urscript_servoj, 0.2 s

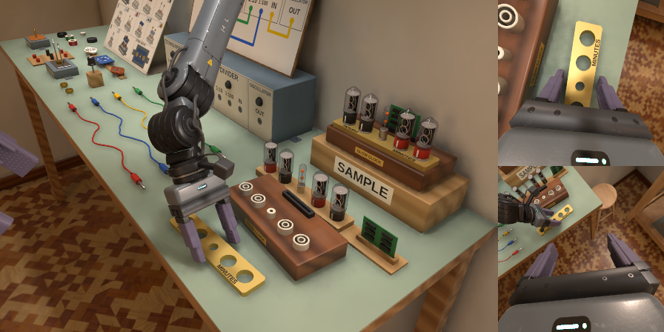R joints 15 38 -43 123 -57 -38 -123, 357 -27 1132, 26 59 -76, 90 -43 -2, 94. L joints 5 46 -74 96 18 -46 -112, 319 233 879, 49 2 -87, 5 -100 0, 62. Torso joints 700. Base. Camera 776 -32 1381, -68 50 -54, 59 81 0
servoj([0.2557, 0.6603, -0.7485, 2.1542, -0.9914, -0.6605, -2.1414]) # right
rq_move(0) # right
servoj([0.0922, 0.8005, -1.2850, 1.6758, 0.3072, -0.8109, -1.9511]) # left
rq_move(87) # left
set_torso([0.700])
set_base([0.000, 0.000, 0.0000])

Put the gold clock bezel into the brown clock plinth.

rq_move(195) # left
